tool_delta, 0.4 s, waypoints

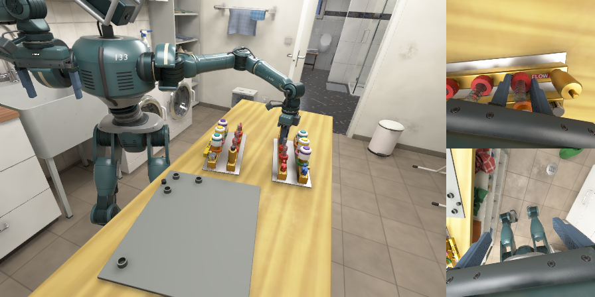R -453 231 622, 0 100 0, -100 0 -9, 110. L 284 461 852, 0 100 0, 51 0 86, 33. Base. Camera 1383, 3 52 85, 100 -6 0

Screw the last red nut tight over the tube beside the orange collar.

R500500500 L500500499500500500510 B500500500
